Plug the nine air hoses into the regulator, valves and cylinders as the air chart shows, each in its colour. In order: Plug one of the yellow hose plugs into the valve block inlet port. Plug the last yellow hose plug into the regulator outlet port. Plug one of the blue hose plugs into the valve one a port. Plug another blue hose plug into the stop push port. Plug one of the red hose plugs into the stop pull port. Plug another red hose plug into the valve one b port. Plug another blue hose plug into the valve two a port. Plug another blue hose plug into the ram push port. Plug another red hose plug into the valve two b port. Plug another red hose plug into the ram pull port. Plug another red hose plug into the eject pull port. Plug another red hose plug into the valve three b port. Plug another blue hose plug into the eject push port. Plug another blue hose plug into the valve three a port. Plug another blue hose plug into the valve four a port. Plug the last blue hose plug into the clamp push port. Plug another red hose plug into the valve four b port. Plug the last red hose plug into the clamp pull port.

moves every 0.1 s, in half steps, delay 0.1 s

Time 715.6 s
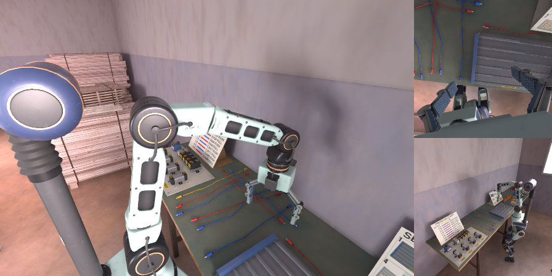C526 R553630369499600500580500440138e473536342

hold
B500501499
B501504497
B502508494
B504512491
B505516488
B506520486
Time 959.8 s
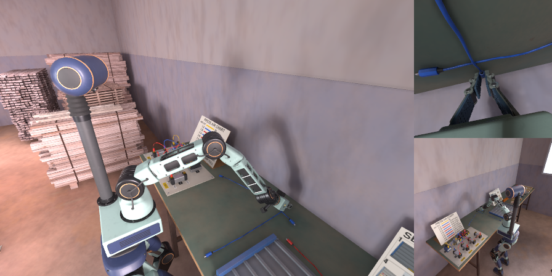C526 R609701446564564542445500583012e506590417

hold
hold
R497482501499506502500
R491454506498512503500
R473430523497520505500
R451432540495528508500
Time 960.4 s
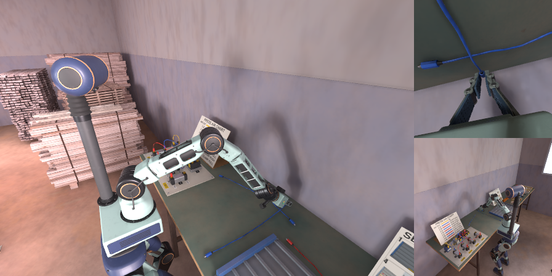C526 R607692448566566536452500588012e501581421

R433442552494530513500
R424450558493530515500
R422456559494528517500
R418462561493526519500
R416464558494526520500
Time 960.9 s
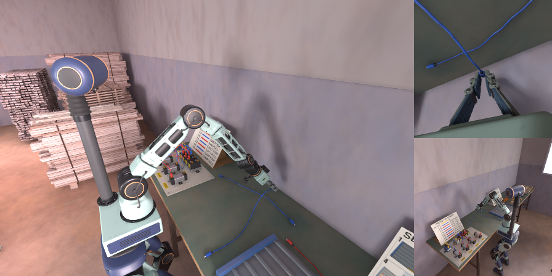C526 R587679463563576515477500597012e482564438

R414462556496526521500
R412462555497524524500
R412462553498524525500e462472500
R412462548500524526500e466478502
R408460550499522528500
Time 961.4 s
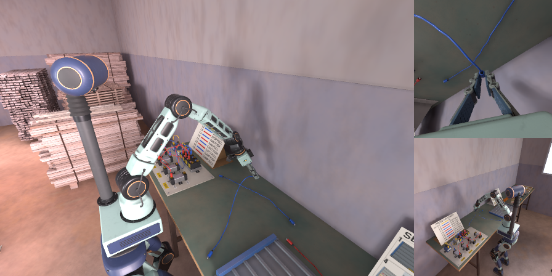C526 R563668477548588500500500600013e469555440

R409460546501522529500
R408460548502522527500
R409460546503522528500
R406460547505522529500
R408460543505522529500
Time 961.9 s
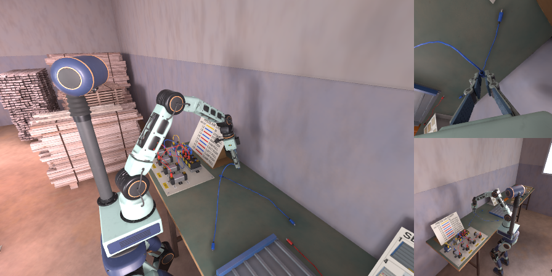C526 R539657489525597495520500598013e463551439

R405458544508522529500
R404460543508522529500
R405460541508522529500
R404462543510522528500
R402464542512522529500
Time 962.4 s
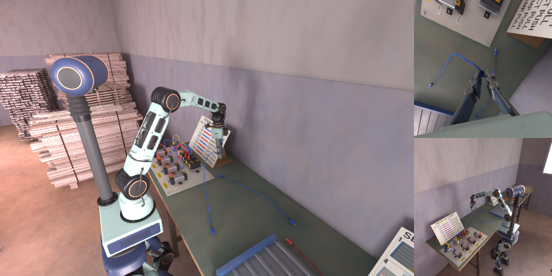C526 R513647500500600499539501592013e459548438

R401466539513522528500
R402472537513522528500
R396476536516522527500
R397484531516522527500
R395498523515522524500
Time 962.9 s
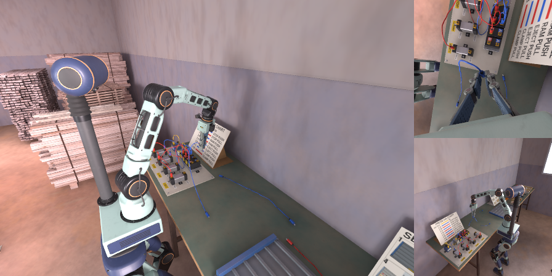C526 R486640510478596515557501582013e452544432

R400518515515522521500
R411546505516522520500
R428568497517522518500
R450588492519524519500
R468598491520526517500e527510506
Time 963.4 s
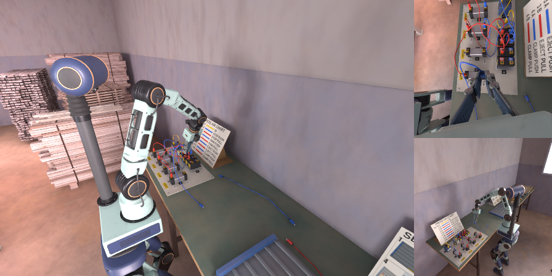C526 R464653511466587535573501569013e449541427

R487600491519526515500
R497596491516524512500
R502576489513518509500
R504552493508514505500
R503528495505508503500
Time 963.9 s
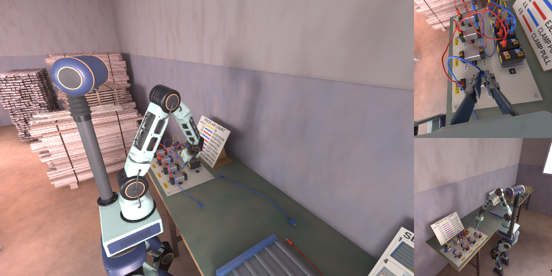C526 R463675509465577553584501554012e463547429

R501512498
R500504500
hold
hold
hold
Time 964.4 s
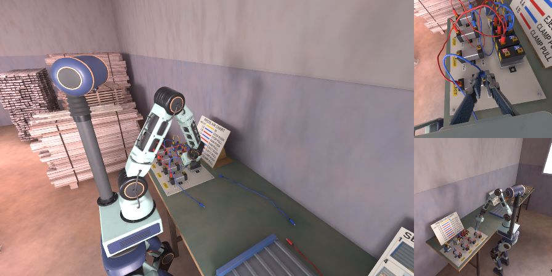C526 R463677509466577554585501553012e465548429

hold
R500510500
R500520500
R500522500
R500518500
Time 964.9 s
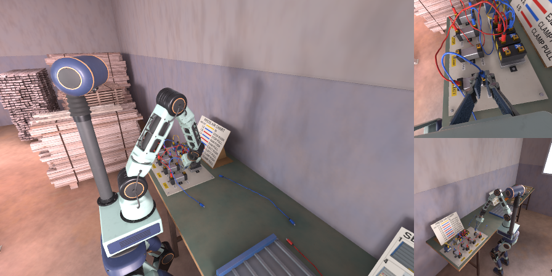C526 R462680509465577554585501553012e468550431

R500514500
R500512500501500498500
R501512498
R499510497
R501508498
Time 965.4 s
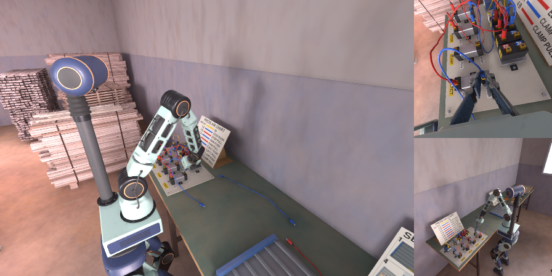C526 R462683509466576555585500553013e471552431

hold
hold
R500508500
R501512498
R499516497
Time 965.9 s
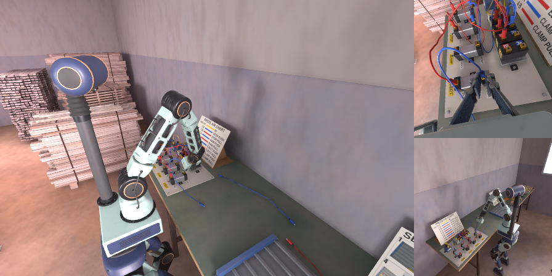C526 R462683509466576555585500553013e472553431

R499518497
R499518497
R498520499
hold
hold
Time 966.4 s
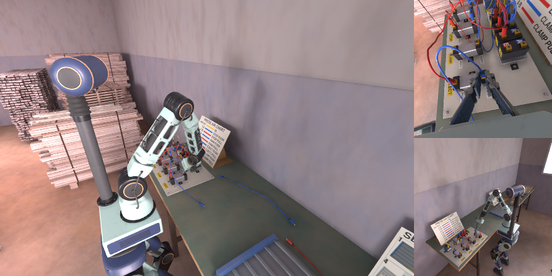C526 R462685509466576556585500553013e473554431

hold
R500506500
R500500500
R500498500
R500496500
hold
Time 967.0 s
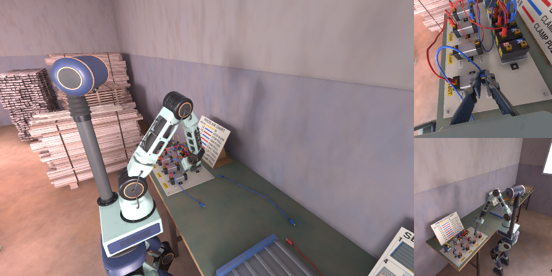C526 R462685509466577554585500553013e472553431

hold
R500496500500500500510
R500498500500500500508
hold
R502498497
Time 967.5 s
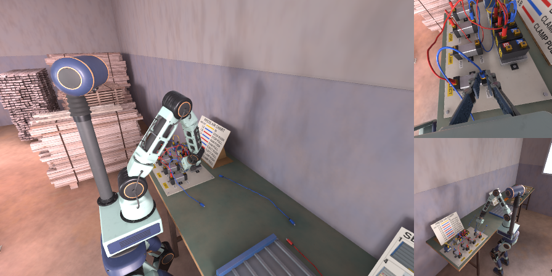C526 R462684509466577554585500553021e472553432

R511478483
R519456470498500499500
R520442465488494492500
R518434469476488485500
R520428472470488481500
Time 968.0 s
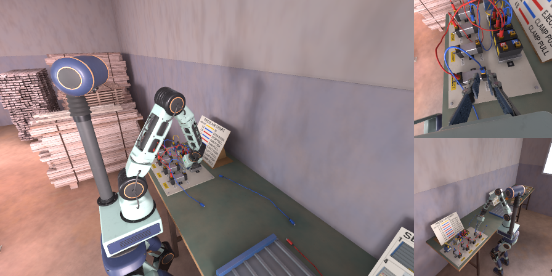C526 R466674503468581549583500555021e458544427

R526422471467490477506
R528424471467492477500
R528432471467496477500
R527460470467498477500
R524490466466498476500
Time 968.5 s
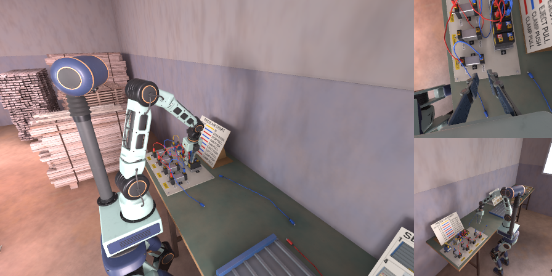C526 R473655495484596522579499561027e440538422

R522514466466498476500
R518528464468496475500
R517538463470496476500
R516542460470498476500
R513546458468496475500
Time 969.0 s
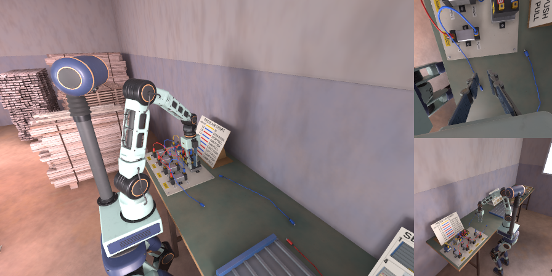C526 R479661484506600493578500563027e440539429

R510548454468496475500
R508550450470496473500
R506550449471494474500
R503554447470494473500
R501554446471494474500e485536576
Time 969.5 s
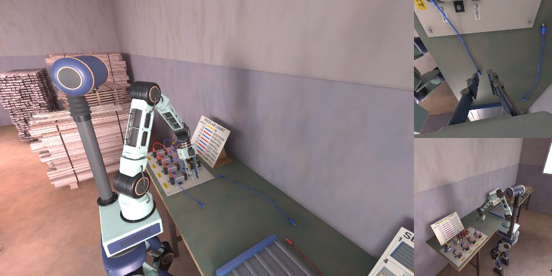C526 R482674471530589466575500566027e440545444

R502552452471494474500
R502546461471494474500
R502538475475496477500
R500530486480496480500
R500518493487498487500
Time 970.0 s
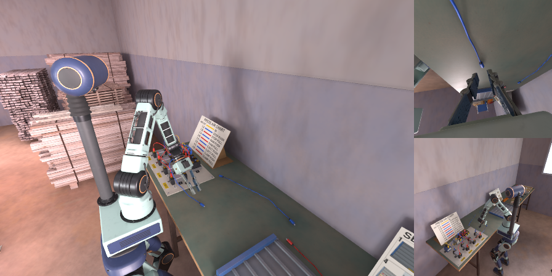C526 R482686461550569448572500570027e435559465

R499510497493500493500
hold
hold
R500500500
hold
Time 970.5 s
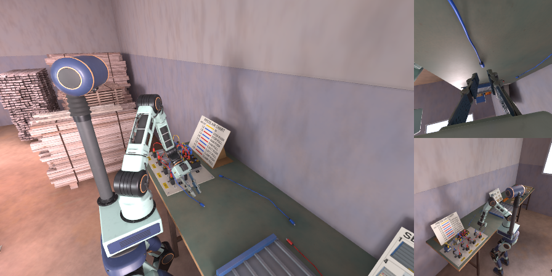C526 R482688460554564445572500570027e434562468

hold
R511516490500502500503
R522532481500504500500
R528540475500508500500
R527540477500508500500
R523532479500506500500
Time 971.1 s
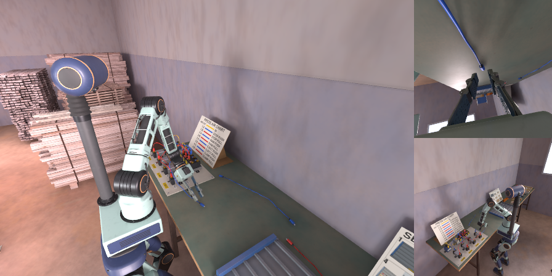C526 R487695456551564442575500567030e438568473

R515524484
R505516492
R501510498
R500506500
R500506500
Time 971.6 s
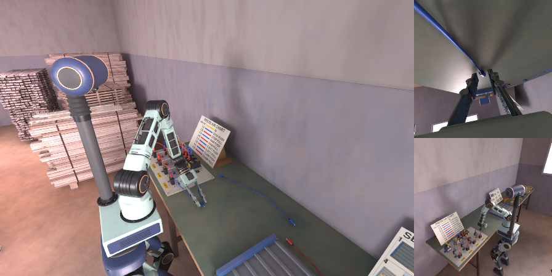C526 R490700454550564441576500565030e440571475

R500506500500500500490
R500506500500500500490
R500506500502500501490
R502504501502500501480
hold
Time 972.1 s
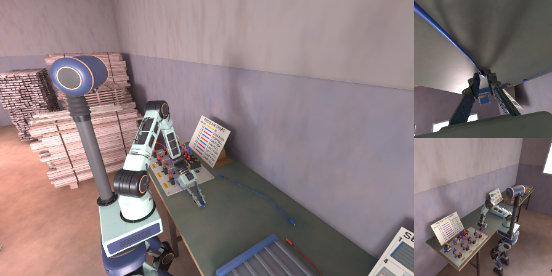C526 R489700453550563441576500565017e440571475

hold
hold
hold
hold
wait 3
R501478503503498502500
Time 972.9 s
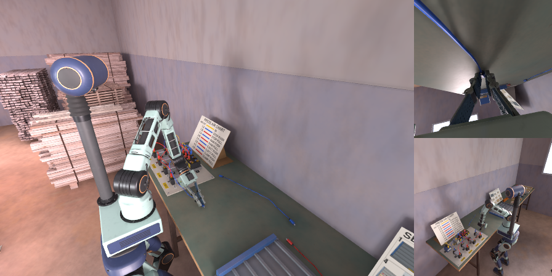C526 R490700453550563441576500565012e440571475

R502448508507496504500
R502424523512492510500
R504414543517490518500
R504414560519490522500
R506420568521490523500
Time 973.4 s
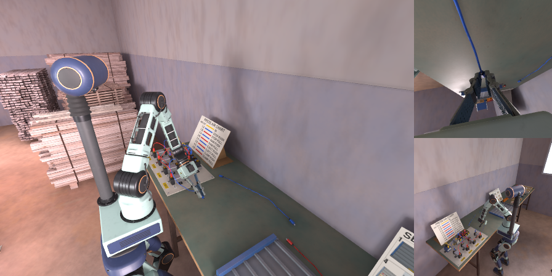C526 R490683460547574452571500570012e440551455

R506424575524490525500
R505428577524490525500
R502432582523490527500
R497436586523490527500
R493442588523492527500
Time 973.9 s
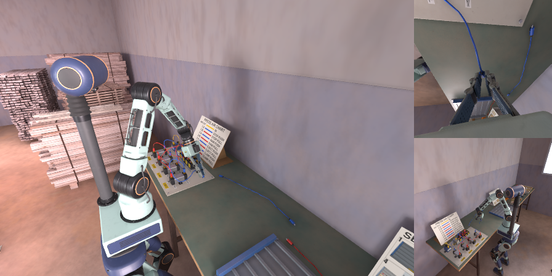C526 R491664481530592474564501576012e442543438

R492446590522492528500
R487450594522490528500
R483454596522490528500
R479460596520492527500
R477464599519492529500
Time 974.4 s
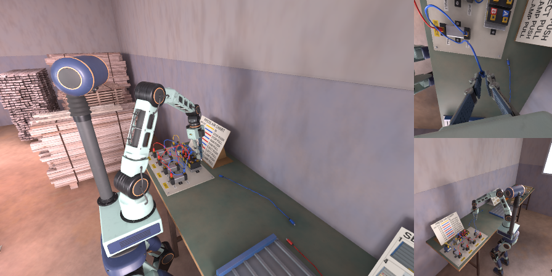C526 R487650506506600495558500582012e448545439

R476470601519490529500
R476474601521490530500
R474484600519490529500
R475496598518488531500
R479518591515486529500
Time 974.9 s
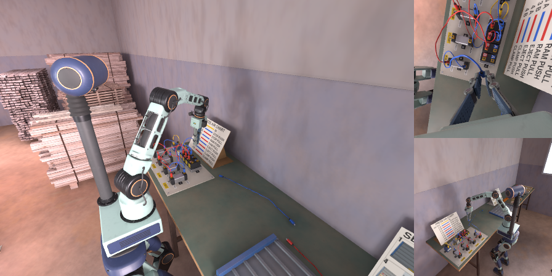C526 R480642533479597511549501587012e460556450

R484540580514486526500
R489568562513486525500
R494590546513486525500e550582541
R502600527513488528500
R504596512512490529500
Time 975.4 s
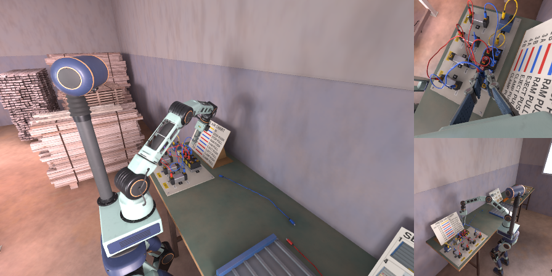C526 R477658551454587517536501593012e475578463

R506574502511494524500
R506550499506498516500
R502526497503500509500
R501514498
hold
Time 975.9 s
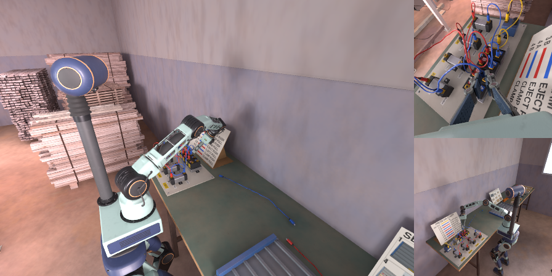C526 R478672552439577521533501595012e483590463

hold
hold
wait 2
R501510498
R502522497
R502526497
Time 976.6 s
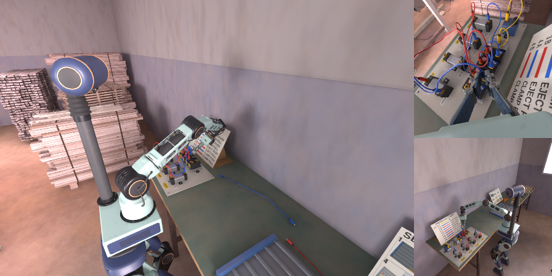C526 R478674551439577520532501595012e483591464

R503520499
R502514501
R500512500
R498512499
R499514497
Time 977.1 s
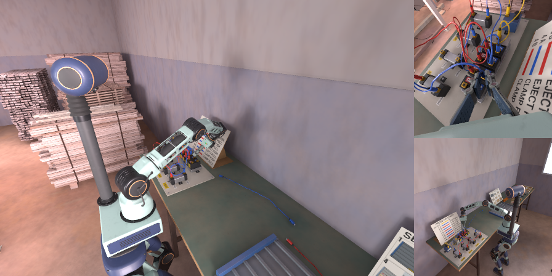C526 R479678551439577521533501595012e484593464

R499512497
hold
hold
R499514497
R498520496
R498522496
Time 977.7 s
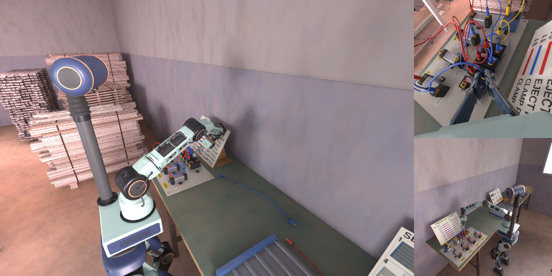C526 R479679551439576521533500594012e484593464

R498524496
R498528496
R498528496
R498522496
hold
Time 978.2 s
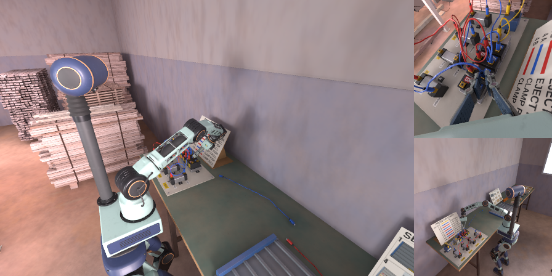C526 R479681551438576522533500594012e485594464

hold
R498512496
R499504497
R499498497
R499496497
R499494497
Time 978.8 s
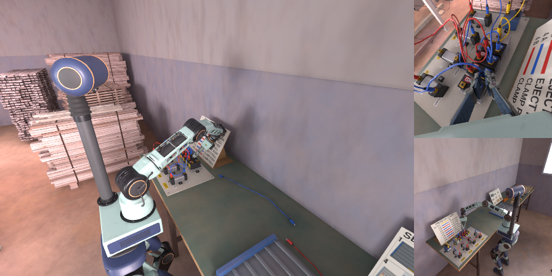C526 R478680551439577521533500594012e484594464

hold
hold
R499498497500500500510
R499500497500500500509
R500500500
R502498501
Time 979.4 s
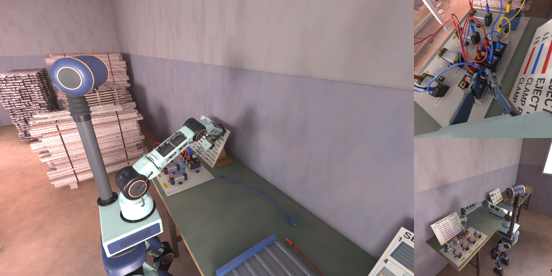C526 R478680551440577521533500594021e484593464

R513482494
R525462490500502500500
R523452493497514493500
R508452498494528487500
R501452498493532486500
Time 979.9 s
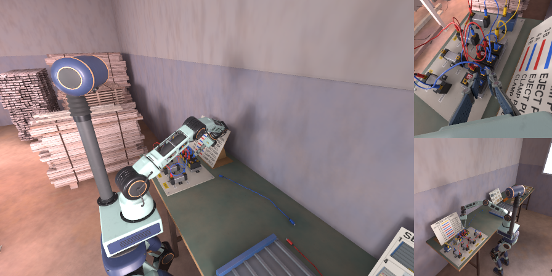C526 R482673550444579524540500592022e482584460

R505454496491534485509
R507456497490534486500
R505454496488534485500
R509454494488534485500
R510458492489532488500
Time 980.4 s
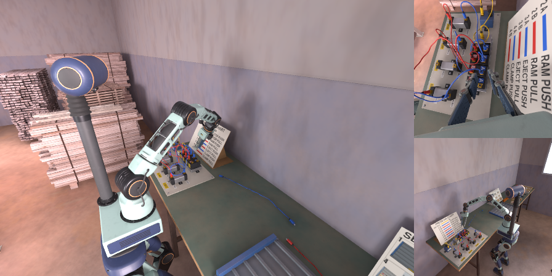C526 R484660549464588531567500574031e470565454

R511460490488532490500
R512460489487534491500
R514462485487534491500
R519464481487534491500
R523466479485534493500
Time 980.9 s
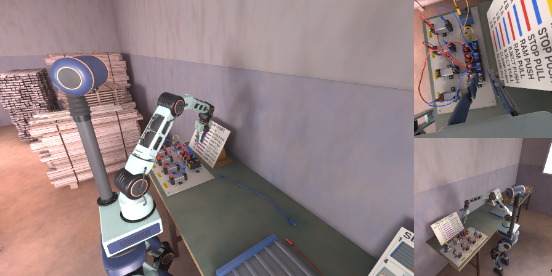C526 R487649546483594529587501550030e459556451

R524470477484534495500
R526474474486534496500
R528480471486534496500
R528484471486534496500
R528490471487534499500
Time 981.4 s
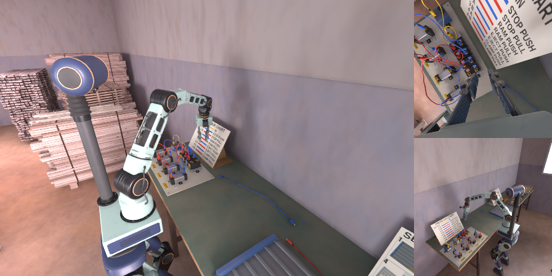C526 R494642539496598520598501519030e454553451

R526496471486536500500e490504512
R526500471486536500500e490508515
R523502472486534500500
R524506470486534500500
R523510472486534503500
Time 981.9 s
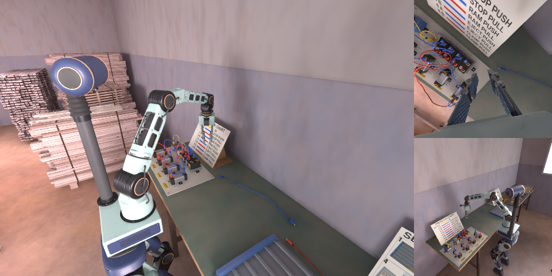C526 R501641531500600508599501486030e452555454

R520512472485534505500
R520512472485534505500
R518516471487536506500
R518518471487536506500
R521518471487534506500
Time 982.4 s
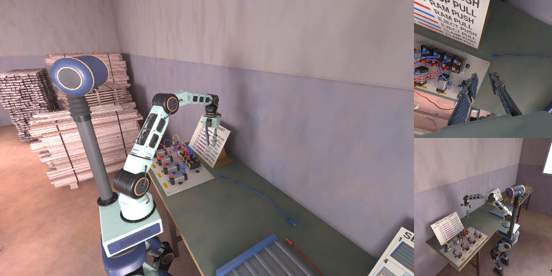C526 R507645523496600495589501454030e456560459

R519520474488534507500
R519520474490534508500
R517522473489534510500
R516524475489534510500
R517526478491534511500
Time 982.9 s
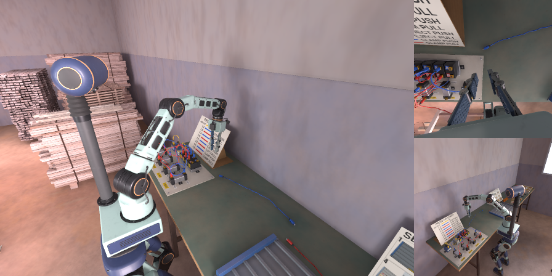C526 R512650516486598487570500428030e463567462

R518526476492536512500
R518526479492536512500
R517526480491534513500
R515528484493534515500
R515530484494534513500
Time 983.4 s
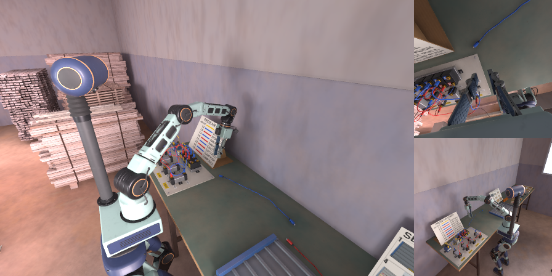C526 R516657510471595486543500410030e473576463

R515532484496534514500
R514532485497534515500
R516534489499536513500
R515536491499536513500
R514538493499534516500
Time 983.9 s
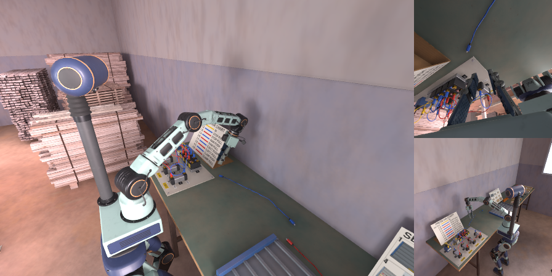C526 R521666506456590495510500401030e482584460

R515538495500534514500
R517540496500534514500
R515540498502534515500
R517540499504534517500
R516538501506534516500
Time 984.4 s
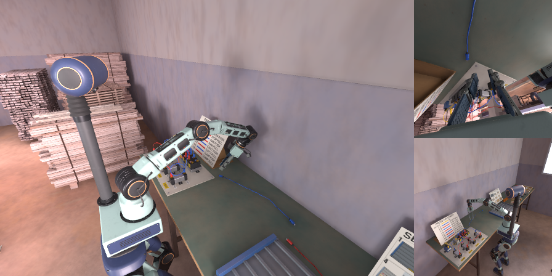C526 R525677505444582511479499402030e492594456

R517536504506534516500
R520534506506534516500
R522530507509534515500
R522526510511532516500
R521522511510530514500
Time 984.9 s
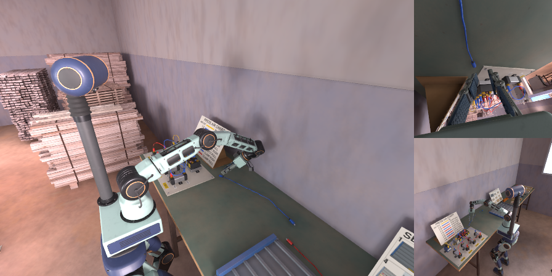C526 R530686507439571535450499414030e499602448

R520518510509524513500
R512508508506516509500
R507504504
R501500503502502501500
hold
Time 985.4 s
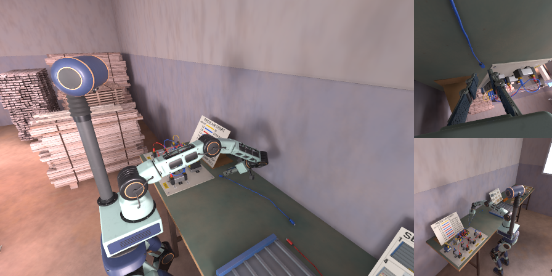C526 R533689509440564548437499422030e502606445

hold
hold
hold
R489516510e491500513
R475532520
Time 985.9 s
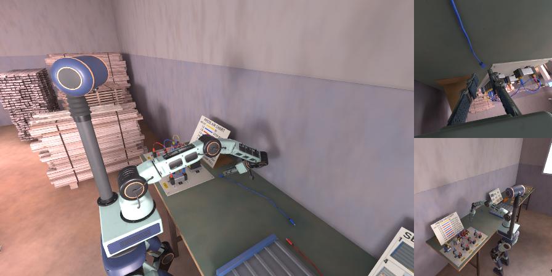C526 R532690509440564548437499422031e502606446

R468542524
R469540523499500497500
R475532520499500497500
R483522515
R490516508
